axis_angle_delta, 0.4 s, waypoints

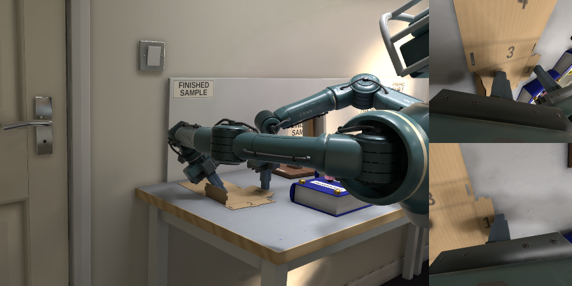R 524 1 21, 17 -23 -96, -9 -97 22, 0. L 565 139 16, -31 -53 -79, -18 -79 59, 0. Base. Camera -401 1024 404, 74 -65 -19, -65 -76 5

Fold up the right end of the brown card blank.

right position: 0.2 0.8 1.2; rotation: 0.90 0.24 -0.37 8.5; gripper: 0.0
left position: -0.2 0.0 -1.9; rotation: 0.88 0.47 0.07 1.6; gripper: 0.0
base: 0.0 0.0 0.0
